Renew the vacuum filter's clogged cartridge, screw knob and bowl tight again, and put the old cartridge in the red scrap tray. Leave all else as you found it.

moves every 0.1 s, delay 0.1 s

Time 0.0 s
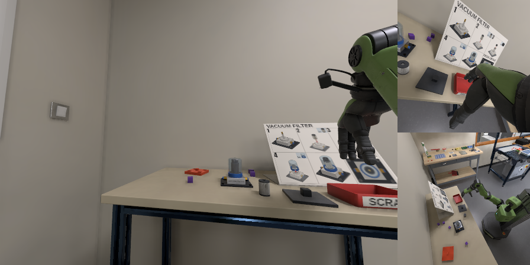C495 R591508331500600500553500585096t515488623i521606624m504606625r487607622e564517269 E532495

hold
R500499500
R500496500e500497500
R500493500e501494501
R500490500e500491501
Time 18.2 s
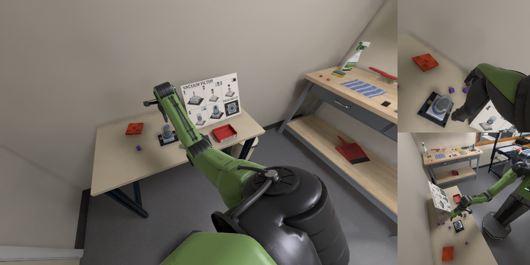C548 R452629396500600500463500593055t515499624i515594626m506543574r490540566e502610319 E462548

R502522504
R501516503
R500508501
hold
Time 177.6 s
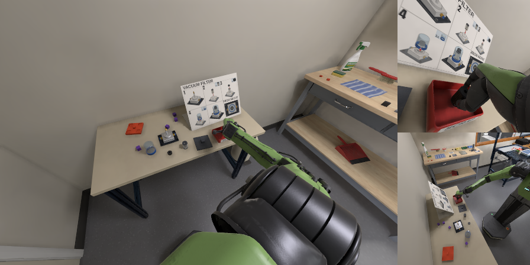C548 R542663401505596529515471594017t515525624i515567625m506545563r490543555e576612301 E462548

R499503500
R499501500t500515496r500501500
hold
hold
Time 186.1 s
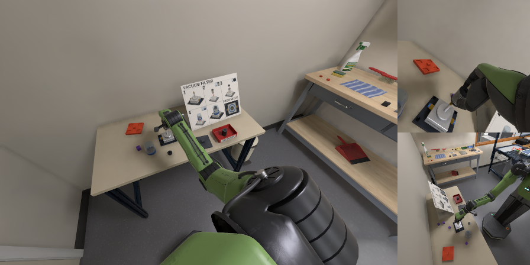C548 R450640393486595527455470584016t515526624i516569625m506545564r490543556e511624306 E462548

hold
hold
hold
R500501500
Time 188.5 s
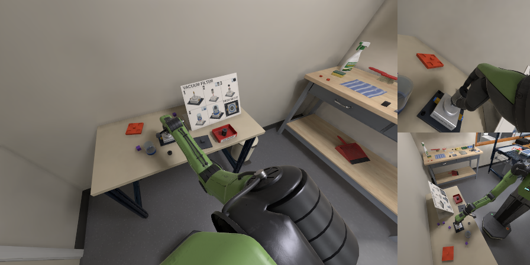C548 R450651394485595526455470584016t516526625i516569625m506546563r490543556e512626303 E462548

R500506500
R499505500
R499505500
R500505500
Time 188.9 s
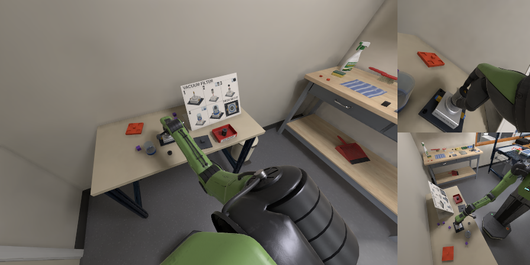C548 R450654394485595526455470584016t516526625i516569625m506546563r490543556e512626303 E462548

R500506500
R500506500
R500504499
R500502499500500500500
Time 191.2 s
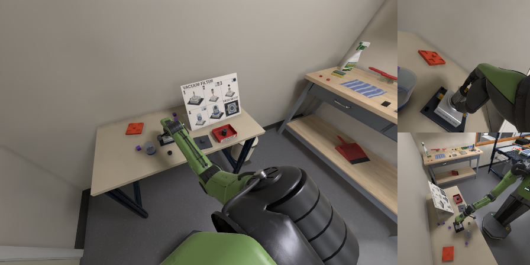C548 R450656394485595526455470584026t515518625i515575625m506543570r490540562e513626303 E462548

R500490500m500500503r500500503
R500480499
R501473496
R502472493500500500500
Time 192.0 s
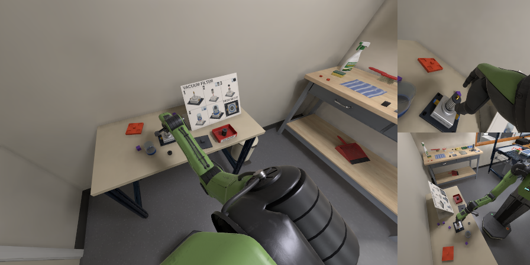C548 R451642387485595527454469584030t515516625i515579625m506543574r490540566e515628300 E462548

R505501478499498499500
R504502480498498499500
R503506480495499497500
R504513479492499496500
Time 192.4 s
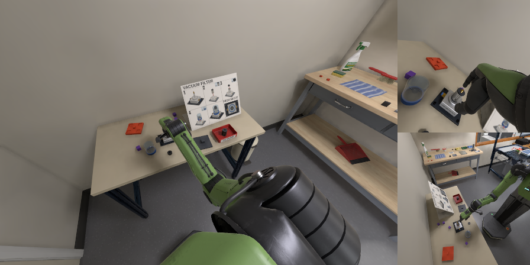C548 R454643378486596524451472583030t515516625i515579625m506543574r490540566e517631294 E462548

R503520480490499494500
R503525481488499493500
R503527484489500493500
R503528487490500494500
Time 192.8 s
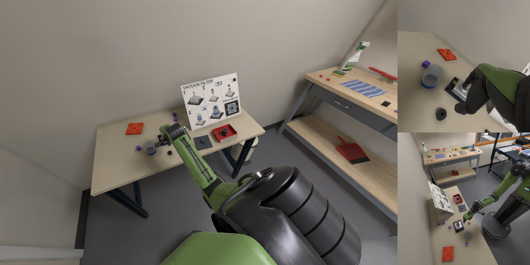C548 R456652369495600509449490585030t515516625i515579625m506543574r490540566e515632291 E462548

R502525492494500496500
R500521496497499498500
R500512498
hold
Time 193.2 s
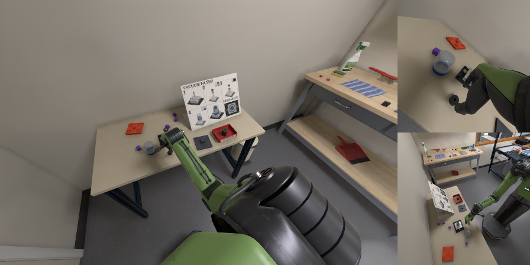C548 R456663365500600500448500585030t515516625i515579625m506543574r490540566e515633290 E462548

R500500500
hold
R500501500t500503500i500496500
R500507500t500505500
R500513499t500502500i500497500
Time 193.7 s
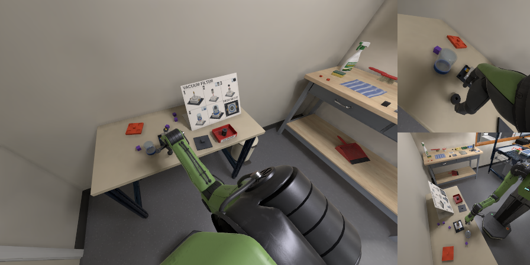C548 R456663365500600500448500585028t515517625i515577625m506543574r490540566e515633290 E462548

R500515499t500504500i500497500
R500514499t500499500i499500500
R500510499t500499500
R500507499i500501500
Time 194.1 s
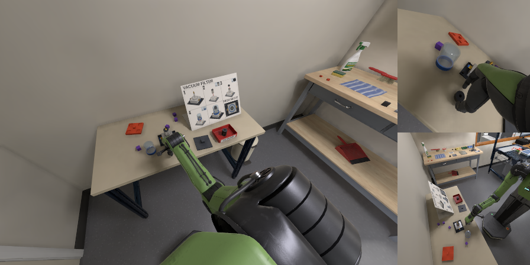C548 R456670365500600500448500585024t515520625i515574625m506543574r490540566e516634288 E462548

R500503500500500500500
R500501500
hold
Rt500506500i500495500
hold
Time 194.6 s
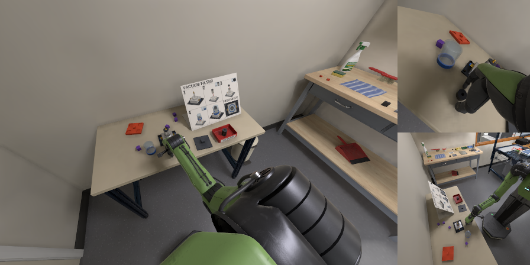C548 R457671365500600500448500585025t515519625i515575625m506543574r490540566e516634288 E462548

Rt500506500i500495500
Rt500505500i500495500
Rt500505500i500495500
Rt500505500i500495500
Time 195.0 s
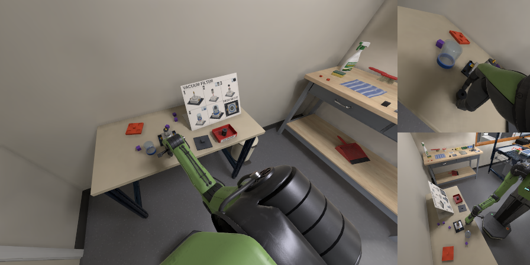C548 R457671365500600500448500585014t515527625i515568625m506543574r490540566e516634288 E462548

Rt500505500i500495500
Rt500503499i500496499
Rt500507498i501492498m500500498r500500498
Rt501511496i502489496m500500497r500500497
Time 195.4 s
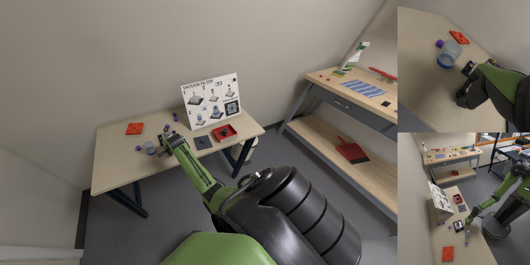C548 R457671365500600500448500585012t515528625i515566626m506543574r490540566e516634288 E462548

Rm500500497r500500497
Rt500513497i501489497m500500497r500500497
Rm500500497r500500497
Rt501512497m500500497r500500497
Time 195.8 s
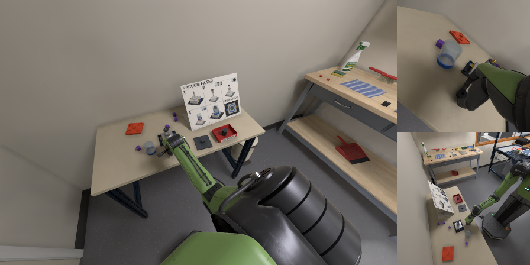C548 R457671365500600500448500585010t515529624i515566625m506544570r490540562e516634288 E462548

hold
R500496500i502487497m500500497r500501497
R500488500
R499479501m500500497r500501498
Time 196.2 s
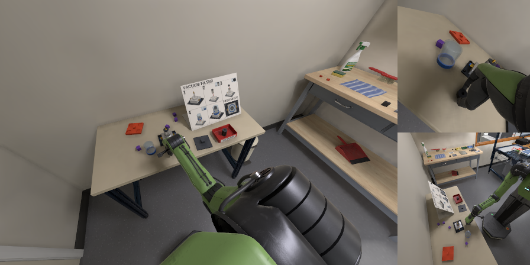C548 R457670364500600500448500585010t515530624i515566625m507544566r490541558e516633288 E462548

R499471502500501500500
R498466507500502500500m500501498r500501499
R497464515500503500500
R495467521500503500500
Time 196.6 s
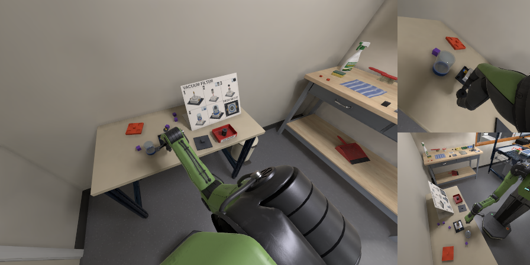C548 R456657367500600500450500586011t515529624i515565626m507544564r490542557e513631294 E462548

R494473524499503499500m500501499r500501499
R494482523499503500500
R495489520500503500500
R496494520500502500500
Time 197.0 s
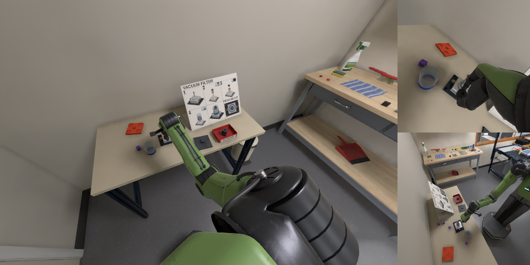C548 R453646377500600500454500589011t515529624i515565626m507545563r490543556e508624304 E462548

R496497522501502500500
R495500524501502500500
R494500526500502500500
R494500524500502500500
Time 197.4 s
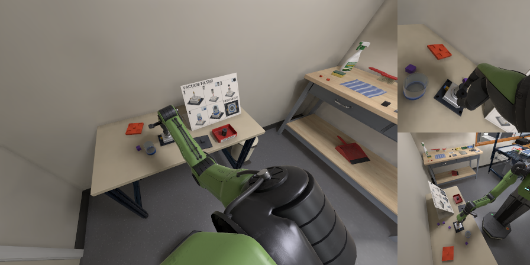C548 R451645387500600500457500590011t515529624i515565626m507545562r490543556e504618311 E462548

R495500520
R498500513501501500500
R500499505
hold
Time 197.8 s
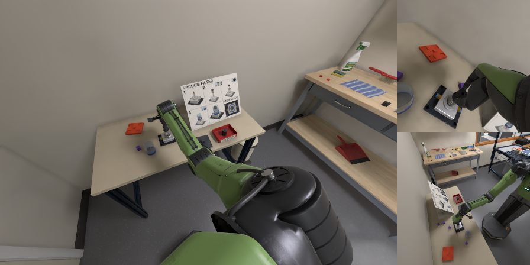C548 R450646394501600500458501591011t515529624i515565626m507545562r490543556e502614315 E462548

hold
hold
R500501500
R500504500
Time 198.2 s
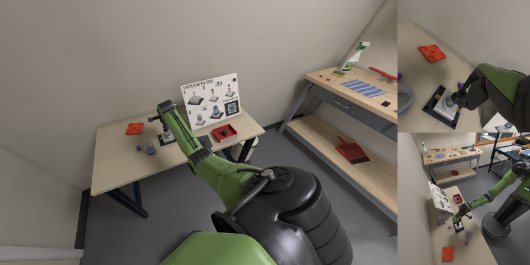C548 R450645394500600500458500591011t515529624i515565626m507545562r490543556e503614315 E462548

R500505499
R500505499
R500505499
R500505499
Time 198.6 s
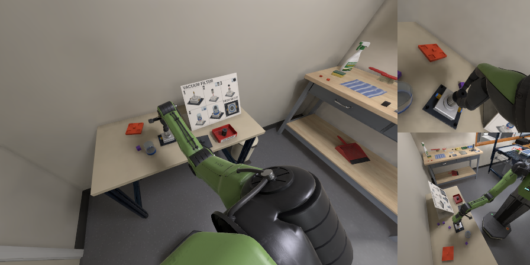C548 R450648394500600500458500591011t515529624i515565626m507545562r490543556e503615314 E462548

R500504500
hold
R500501500500500500500
R500501500
hold
Rt501507498i501493498m500500501r500500501
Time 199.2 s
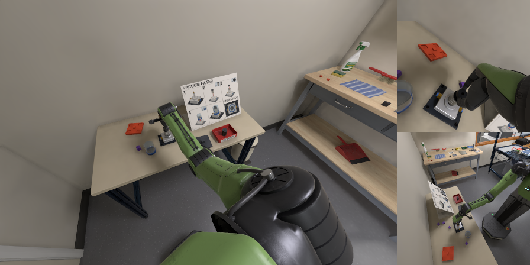C548 R450649394500600500458500591012t516529624i515565626m507545563r490543556e503615314 E462548

Rt500496500i500504500m500500502r500499502
Rt498495500i501505500m500500503
Rt493497500i506503500r500499502
Rt488502500i512498500m500500502r500500502
Rt486506500i514494500m500499502r500500502
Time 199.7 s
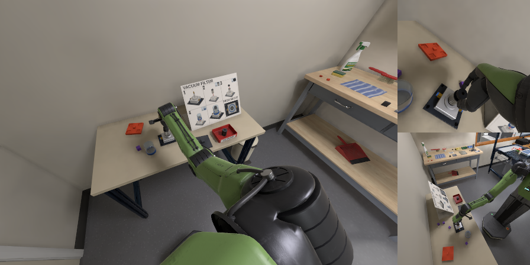C548 R450649394500600500458500591017t509526624i522569626m507545566r490542558e503615314 E462548

Rt490508500i510492500r500500502
Rt498509500i502492499
Rt506511499i496489498m500500501
Rt510512499i493488497r500500501
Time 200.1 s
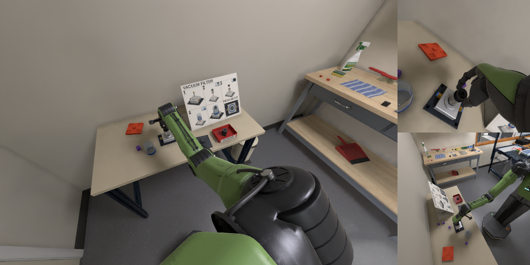C548 R450649394500600500458500591002t501535624i530560625m507544567r490542560e503615314 E462548

Rt510507499i494491497
Rt510507499i494491497m500500501
Rt511507499i494491497
Rt511508498i494491496
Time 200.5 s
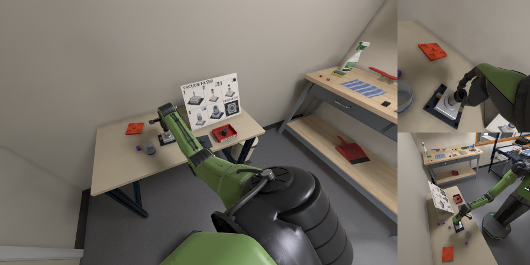C548 R450649394500600500458500591004t504534625i527561626m507544568r490542561e503615314 E462548

Rt512509497i493491496
Rt512510497i493490496
Rt512511496i494489496
Rt511513496i496488496
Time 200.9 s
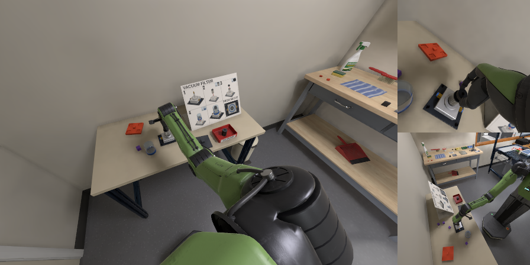C548 R450649394500600500458500591010t511529625i519564626m507544569r490542561e503615314 E462548

hold
Rt504500500i498501500
Rt503497499i499504500r500500501
Rt502496500i499505500m500500501
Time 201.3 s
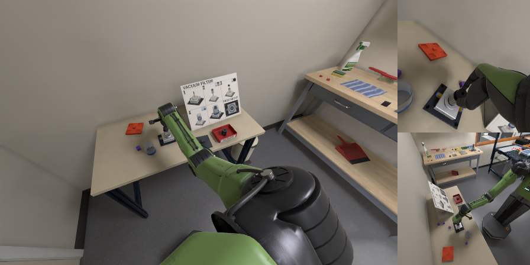C548 R450649394500600500458500591014t516527625i515567626m507544569r490542561e503615314 E462548

Rt497497500i503503500
Rt489500500i510500500
Rt484505500i515495500
Rt485508500i513493500
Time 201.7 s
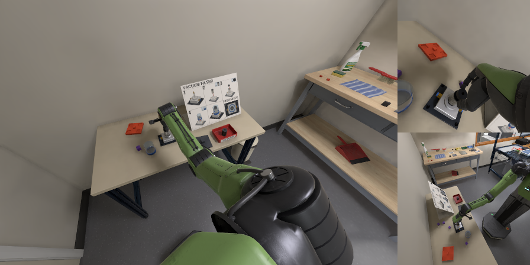C548 R450649394500600500458500591015t507526625i525568626m507544569r490542562e503615314 E462548

Rt493509499i506492499
Rt503511499i498490498
Rt509512499i493487497
Rt511508500
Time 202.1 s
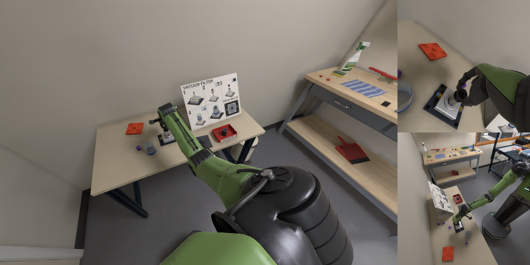C548 R450649394500600500458500591002t501535625i530560625m507544569r490542562e503615314 E462548

Rt511507499
Ri494491497
Rt511508498i493491496
Rt512508498i493491496
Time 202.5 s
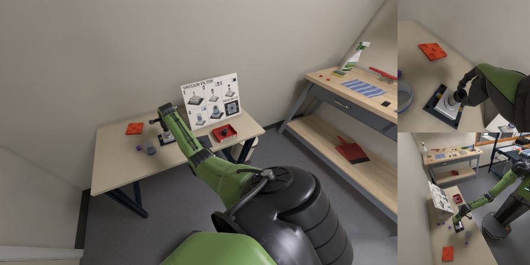C548 R450649394500600500458500591005t504533625i526561626m507544569r490542562e503615314 E462548

Rt513510497i494490496
Rt513511496i494489496
Rt512512496i494488496
Rt511514496
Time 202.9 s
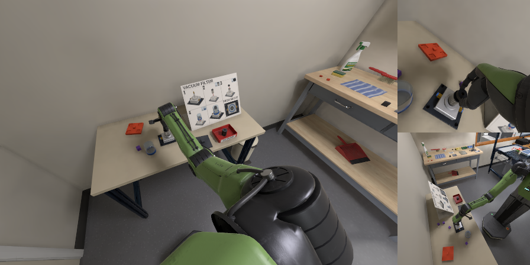C548 R450649394500600500458500591011t511529625i518565626m507544569r490542562e503615314 E462548

Rt505501500i497500500
Rt503498500i499503500
Rt502496500i499504500
Rt500497499i501503499
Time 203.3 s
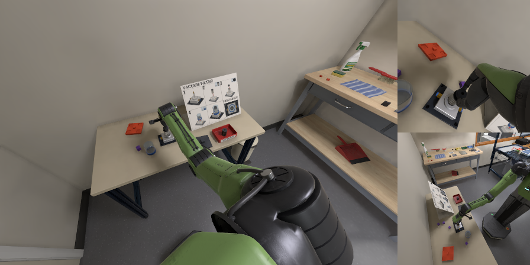C548 R450649394500600500458500591015t516526625i514568626m507544570r490542562e503615314 E462548

Rt493499499i507501499
Rt486503500i513497500
Rt484507500i515493500
Rt490509500i510492500
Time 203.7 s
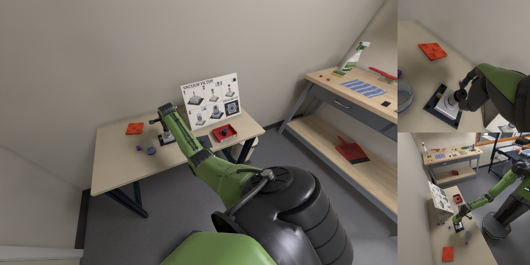C548 R450649394500600500458500591013t503527625i528566626m507544570r490542562e503615314 E462548

Rt499510500i501491499
Rt507512499i495489498
Rt510512498i493487496
Rt511508499i494490497
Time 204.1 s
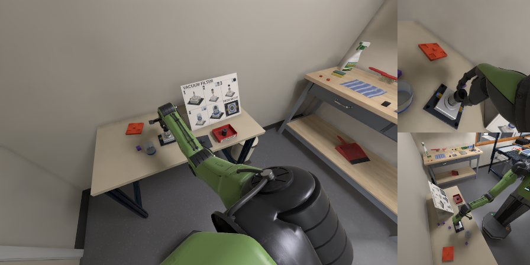C548 R450649394500600500458500591002t501536624i530560626m507544570r490542562e503615314 E462548

Rt511507499i494491497
Rt511507499i493491497
Rt512508498i493490496
Rt512509497i493490496
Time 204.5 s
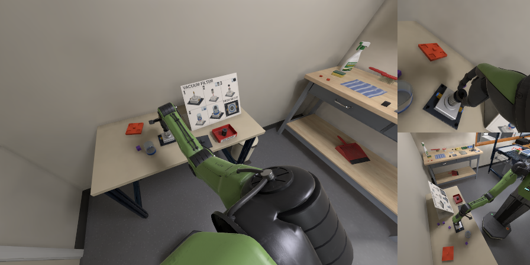C548 R450649394500600500458500591007t506532625i525562626m507544570r490542562e503615314 E462548

Rt512511496i494489495
Rt511512496i494488496
Rt510513496
hold
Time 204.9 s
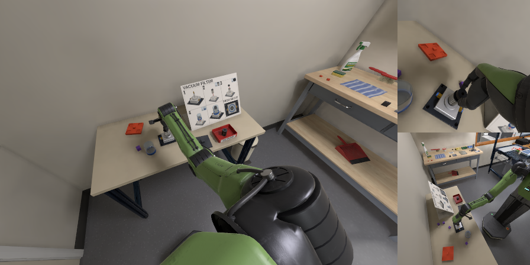C548 R450649394500600500458500591011t515529625i516565626m507544570r490542562e503615314 E462548

Rt503499500i499501500
Rt501496500i499504500
Rt500496500i499504500
Rt495497499i504503499
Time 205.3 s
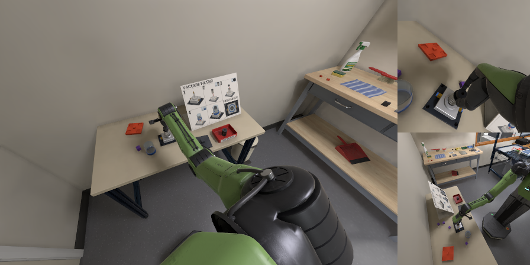C548 R450649394500600500458500591016t517526625i515568626m507544570r490542562e503615314 E462548

Rt488501500i511499500
Rt484506500i515495500
Rt486508500i512493500
Rt495509499i504492499
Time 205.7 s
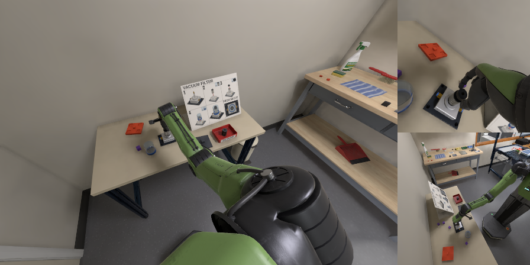C548 R450649394500600500458500591010t500529625i530565626m507544570r490542562e503615314 E462548

Rt505511499i497489498
Rt510513499i493487497
Rt511507500i494490498
hold
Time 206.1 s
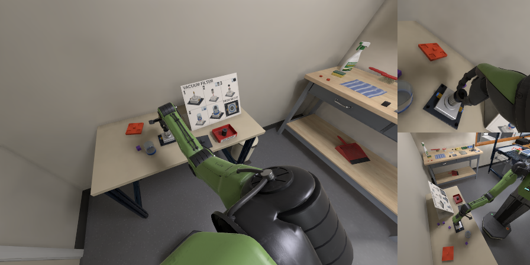C548 R450649394500600500458500591002t502536625i529559626m507544570r490542562e503615314 E462548

Rt511507498i494491496
Rt512508498i494491496
Rt512508497i493491495
Rt512510497i493490496
